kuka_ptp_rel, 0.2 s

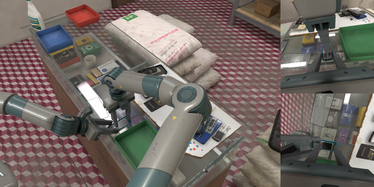R joints 111 27 -115 98 -73 73 17, 618 -130 27, 0 0 -100, 73 -69 0, 56. L joints 90 22 -99 124 -142 61 74, 585 -94 17, 54 -52 -66, -69 -72 0, 46. Torso joints 681. Camera -62 -363 934, 68 14 -72, 17 -99 -4

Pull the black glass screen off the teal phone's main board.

R: PTP_REL {A1 -0.21, A2 -0.21, A3 -0.04, A4 0.05, A5 -0.18, A6 -0.21, A7 0.28}
L: GRIP(36.0)
